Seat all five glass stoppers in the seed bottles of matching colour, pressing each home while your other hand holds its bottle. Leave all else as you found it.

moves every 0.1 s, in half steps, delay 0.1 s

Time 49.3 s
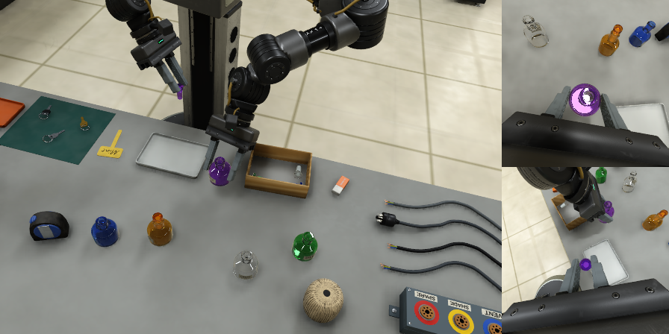C548 R470654445550582473453500412021e386607497 L494683405471581450414501551054e571608457

L463486569503540500500
L463486569501538502500
L465486567501538502500
L465486567500538503500e510492510
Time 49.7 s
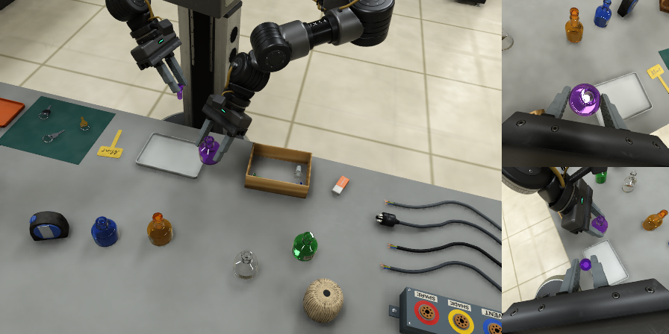C548 R470654445550582473453500412021e386607497 L487680419458582461432500573054e574608460

L465486567501540504500
L465486567499540506500
L467486566497538507500
L467486563497536507500
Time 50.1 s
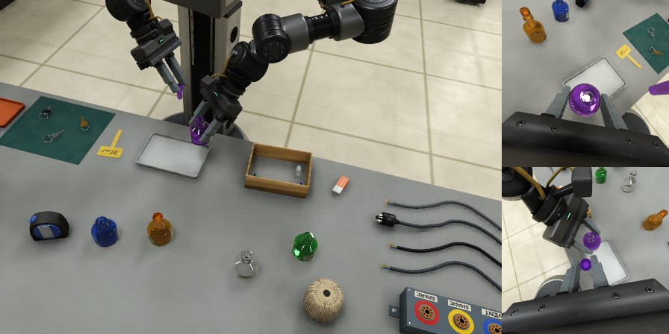C548 R470654445550582473453500412021e386607497 L480678434446580474455499590054e576607461

L469488560497532507500
L475490548496522505500
L483494535498514504500
L490496520
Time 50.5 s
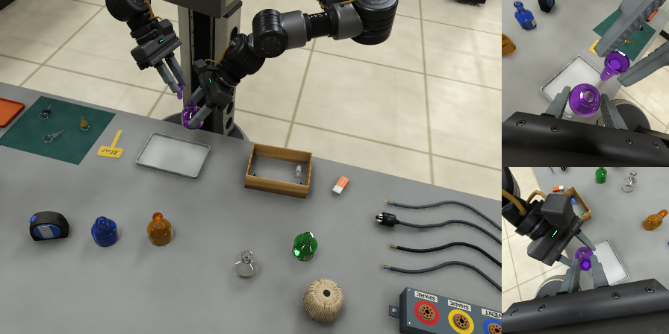C548 R470654445550582473453500412021e386607497 L474675445439577483474500597054e577608462

L495496511
hold
hold
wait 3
R512498503
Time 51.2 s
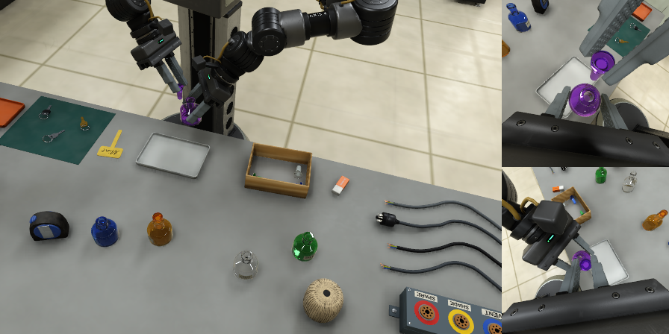C548 R470654445550582473453500412021e386607497 L473675447438577485475500597054e577608462

R526498506
R533502508498500501500 L500500500500502500500
R527506507
R515508504
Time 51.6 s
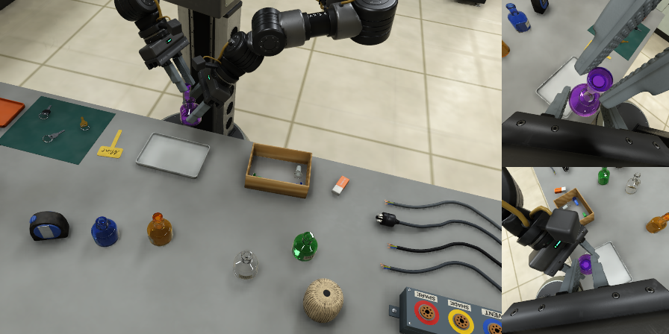C548 R475655446550582472453499412021e389606497 L473675446438577485476500597054e577608462

R504508502
R498512501
R498514501
hold
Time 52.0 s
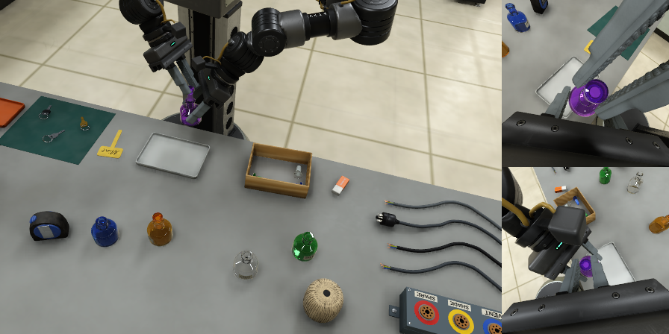C548 R477657446550582472453499412021e391608497 L473675446438577485476500597054e577608462

hold
hold
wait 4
R498508501
R498518501
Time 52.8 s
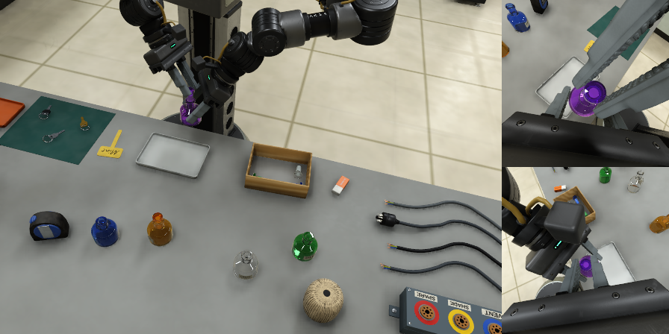C548 R477658446550582472453499412021e391609497 L473675446438577485476500597054e577608462

R500522503
R500518503500500500510
R501510502500500500507
hold
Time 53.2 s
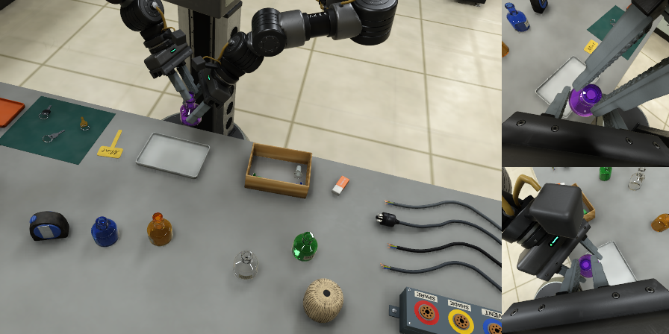C548 R476661446550582472453498412021e390611497 L473675447438577485476500597054e577608462

R500500500
hold
hold
hold
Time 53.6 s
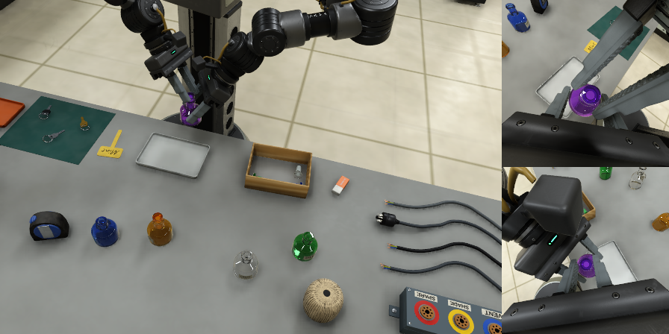C548 R477662446550582472453499412028e390611497 L473675446438577485476500597054e577608462

hold
R501490502
R503484500
R504480499
R503482498
